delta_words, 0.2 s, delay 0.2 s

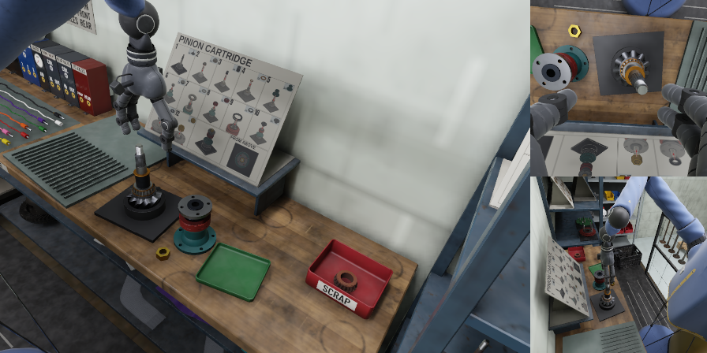R -230 477 788, -1 100 1, -83 -1 56, 99, tips 0 -61 176, 15 60 178, -15 60 178. Base. Camera 744, 6 59 81, 99 -11 0

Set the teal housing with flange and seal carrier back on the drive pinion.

R right 97 down 14 near 61 tipaway 1 tipleft 2 open 1t500500501i500500500m500500500 B500500500
